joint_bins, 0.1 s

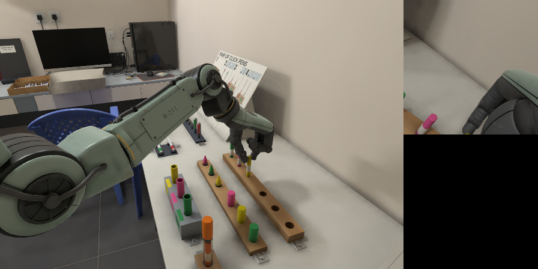R joints -57 31 72 -24 -68 36, 518 561 91, 7 3 -100, 92 39 8, 0, tips 20 41 148, 22 67 150, 8 52 88, -13 48 78. Torso joints 685. Camera 435 -18 450, -7 89 -45, 100 7 -2

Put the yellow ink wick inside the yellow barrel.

126 125 139 128 119 127 1 128 128 128 128 128 128 128 128 127 128 128 127 128
